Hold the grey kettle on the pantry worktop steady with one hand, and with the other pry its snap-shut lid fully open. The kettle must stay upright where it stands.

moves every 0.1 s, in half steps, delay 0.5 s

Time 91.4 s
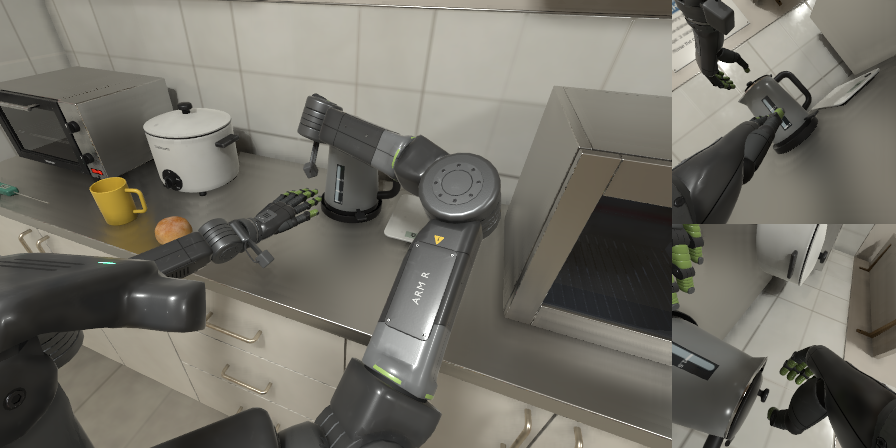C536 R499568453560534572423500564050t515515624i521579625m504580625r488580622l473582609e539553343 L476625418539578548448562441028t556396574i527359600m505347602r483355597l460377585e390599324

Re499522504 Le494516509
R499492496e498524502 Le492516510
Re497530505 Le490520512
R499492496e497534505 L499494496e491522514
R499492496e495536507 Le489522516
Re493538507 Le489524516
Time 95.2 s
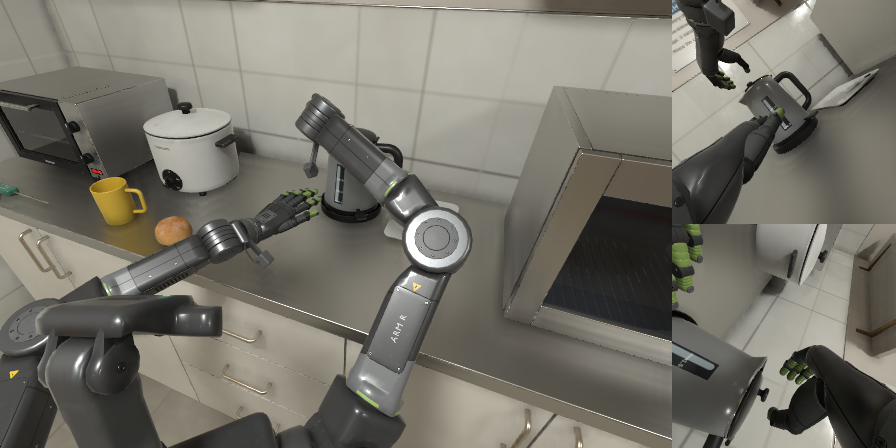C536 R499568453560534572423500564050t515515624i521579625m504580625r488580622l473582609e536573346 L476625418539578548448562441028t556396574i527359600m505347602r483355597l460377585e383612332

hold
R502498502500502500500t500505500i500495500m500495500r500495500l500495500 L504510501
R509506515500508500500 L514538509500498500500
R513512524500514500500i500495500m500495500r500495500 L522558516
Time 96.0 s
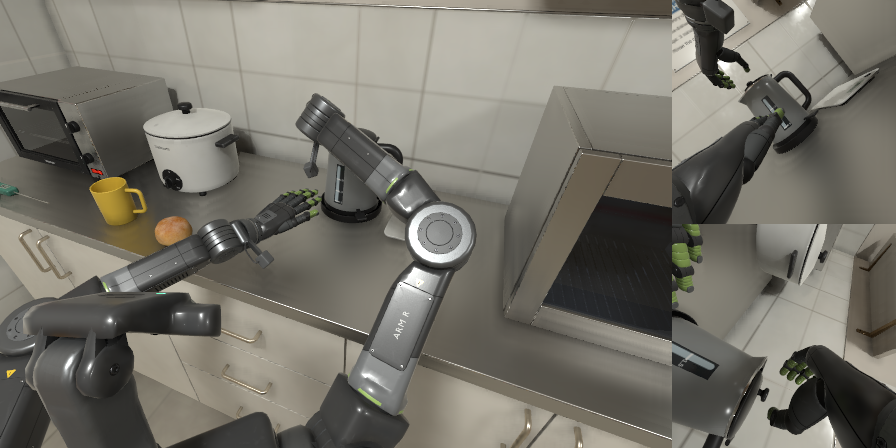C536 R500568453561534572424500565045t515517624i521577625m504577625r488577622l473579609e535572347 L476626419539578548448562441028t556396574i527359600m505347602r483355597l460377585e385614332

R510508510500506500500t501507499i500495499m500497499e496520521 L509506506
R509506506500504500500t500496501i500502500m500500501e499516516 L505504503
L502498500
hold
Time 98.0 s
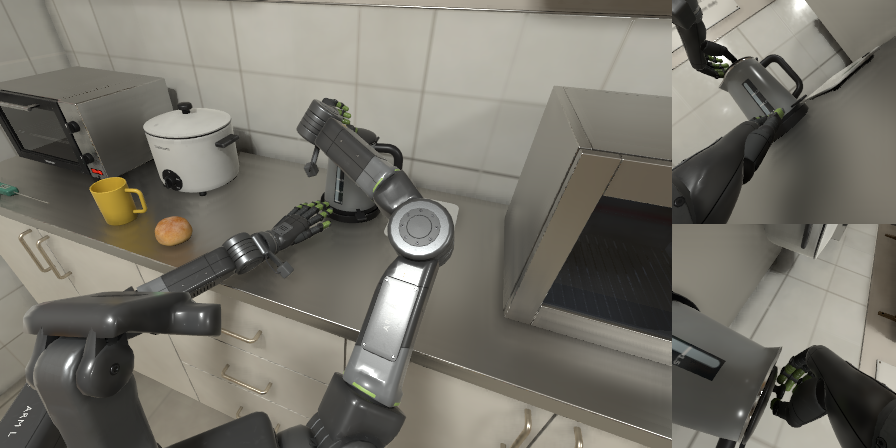C536 R506573461570534563433500575020t515527624i521562625m504561625r488557622l472559609e532575352 L483638425538578549450562440028t556396574i527359600m505347602r483355597l460377585e394620334

Rt501519494i499491496m500496498
R499496494500494500500t502521493i499489496m500495498
R498498490500480500500t502523492i499486495m500493498
R497500486500470500500t502523491i499485494m501493497
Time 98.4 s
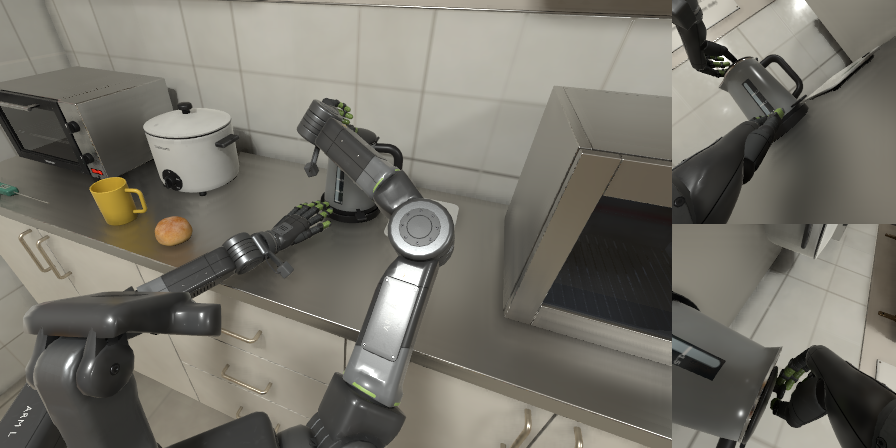C536 R506573461570534563433500575018t515527624i521558626m504561626r488552622l472553609e532575352 L483638425538578549449562440028t556396574i527359600m505347602r483355597l460377585e394620334

R497498484500466500500t500523491i500483493m501491496r500499500l501499500
R497496484500464500500t498521492m501490496r500498500
R499494484500464500500t498522492i499482493
R499496486500470500500t497525489i498481491m501489495l500499500
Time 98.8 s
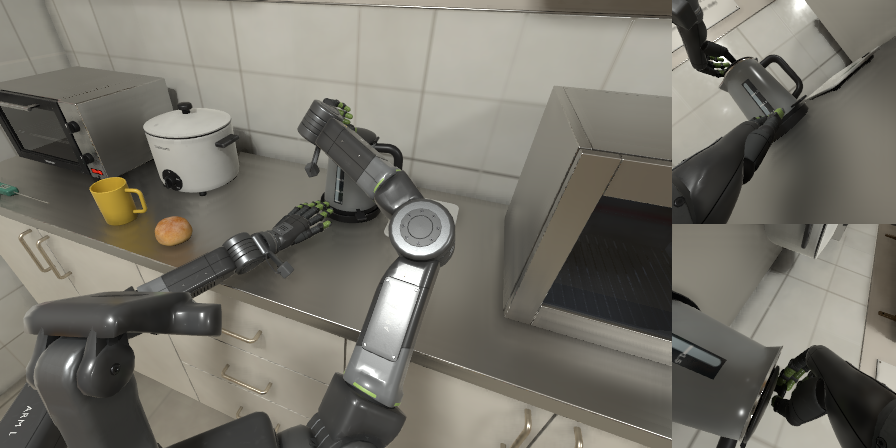C536 R506574461568534564431500573013t516531624i521558625m504561625r488554622l472556609e535576351 L483638425538578549449562440028t556396574i527359600m505347602r483355597l460377585e394620334

Rt497529487i498478490m501489495
Rt497530486i498477489m501488494
R497498494m501491496
Rt496529486
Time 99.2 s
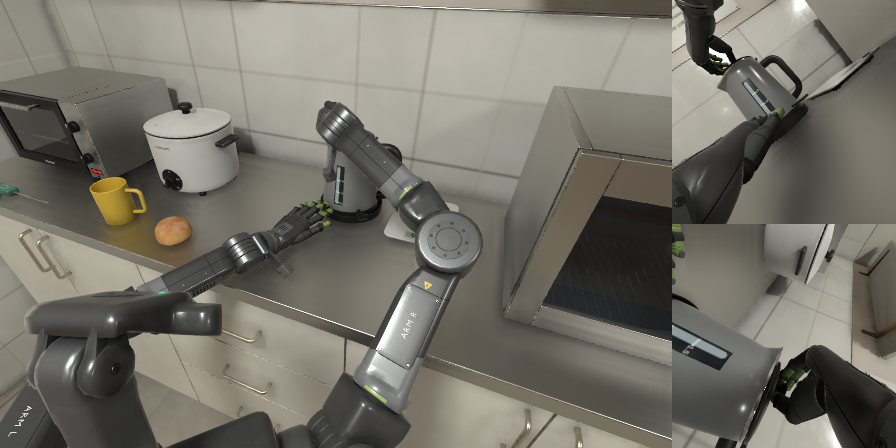C536 R505574459551534579416500554009t520535623i522557625m504560625r488553622l473556609e544581348 L483638425538578549449562440028t556396574i527359600m505347602r483355597l460377585e394620334

hold
hold
L498496492
Rt495529486i499476489
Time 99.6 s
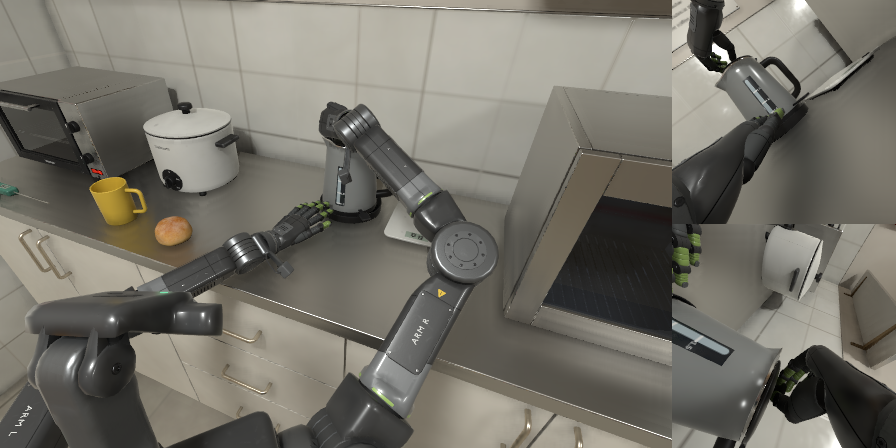C536 R505574459542534584411499545007t519536623i520558626m503558624r488553622l473555609e547583348 L483638425538578549449562440028t556396574i527359600m505347602r483355597l460377585e394620334

hold
hold
Rt493529486i497477489
L499498496
L504498501
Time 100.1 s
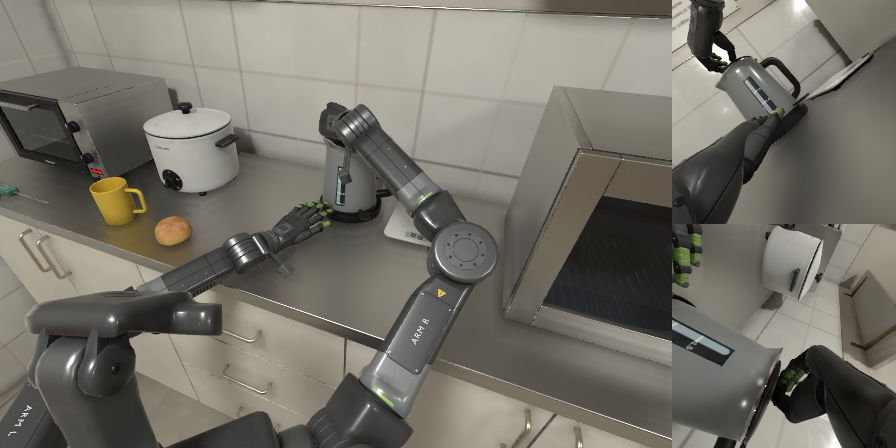C536 R505574459542534584411499545007t520536623i521558626m504558625r488553622l473555609e547583348 L483638425538578549449562440028t556396574i527359600m505347602r483355597l460377585e393620334

Rt492529486 L507500507
L510500508
L508498509
Rt491529486 L507498505
L505498503
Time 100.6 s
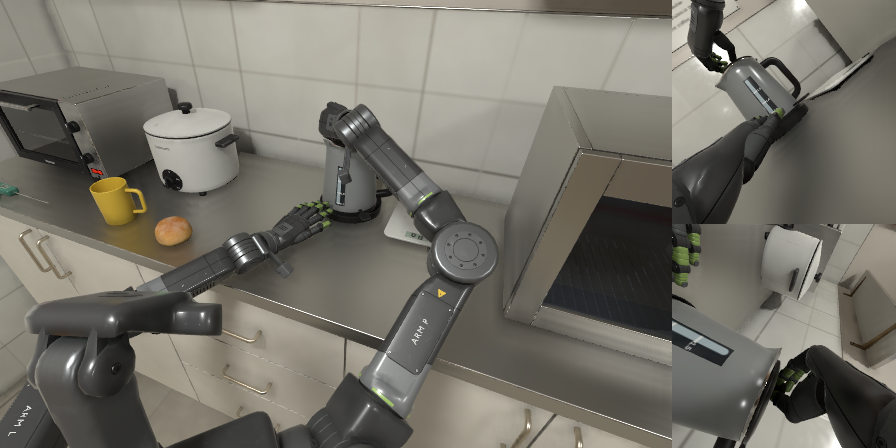C536 R505573459542534584411499545007t520536623i522558626m504558625r488553622l473555609e547583348 L483638426538578549450562440028t556396574i527359600m505347602r483355597l460377585e394620334

hold
Rt490529486
hold
Lm499499500
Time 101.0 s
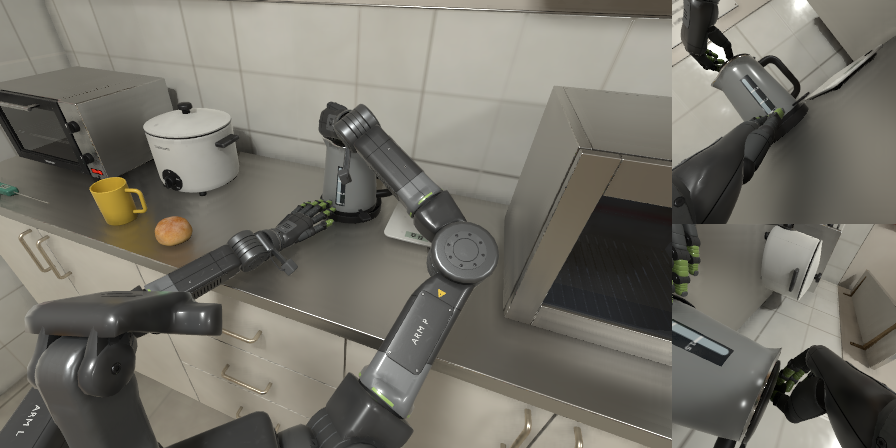C536 R505573459542534584411499545007t520536623i522558626m504558625r488553622l473555609e547583348 L485639428538578549449562440028t556396574i527359600m505347602r483355597l460377585e399620334

Rt488526487i498480491m501492496
R501492494501500504500t487522490i498482493m501493497
R503486493502502512500t487520491i497484494 Lm499499499
R505480493502504520500t487518492i496486494m500494497 L501498496
R507474493503504526500t488517493i498483493m501495498
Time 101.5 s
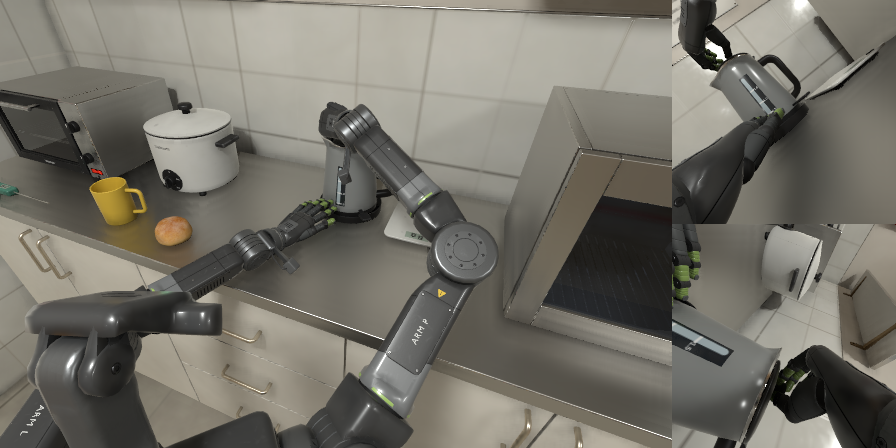C536 R505574459542534584411499545007t520536623i522558626m504558625r488553622l473555609e547583348 L486639429538578549449562440028t556396574i527359600m505347602r483355597l460377585e400620334

R509472492506504531500t489516494
R511472492507506533500i499484493m501495498 L499498496m500500499
R513472491505506536500t489516493i497486494
R515474491505504536500t489516493 L501498496
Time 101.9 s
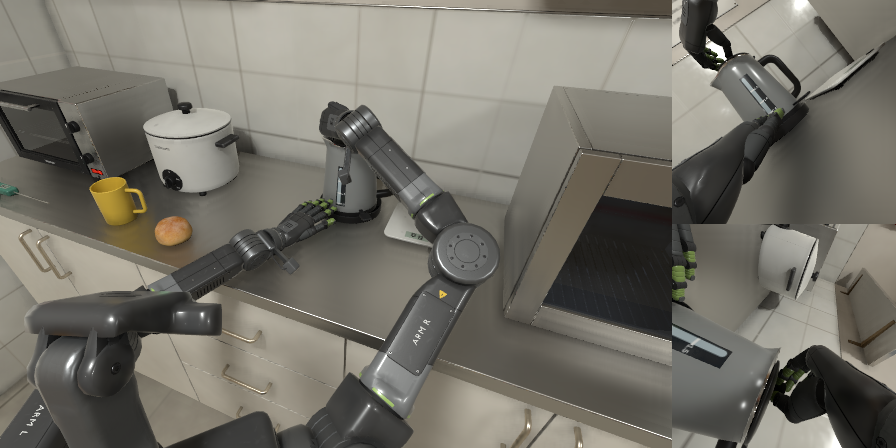C536 R505573459540535584411493546008t519535623i522558626m504558625r488553622l473555609e548584347 L486639429538578549449562440028t556396574i527359600m504346601r483355597l460377585e400620334

R515474491505504536500 Lm499501500
R517476491505506534500
R517478491503504536500
R518478490503504536500 Lm500499499
